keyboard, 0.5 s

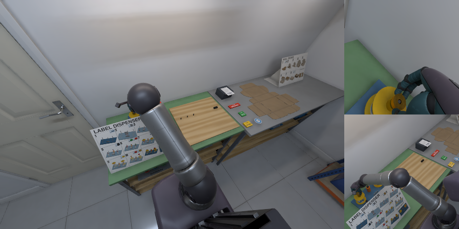R -299 644 613, 0 100 -1, -58 1 82, 22, tips 14 27 124, 25 64 126, 6 64 125, -10 43 56, -22 42 51. Base. Camera 763, 0 75 67, 100 0 0

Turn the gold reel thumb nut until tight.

> r2 w1 e49 x15
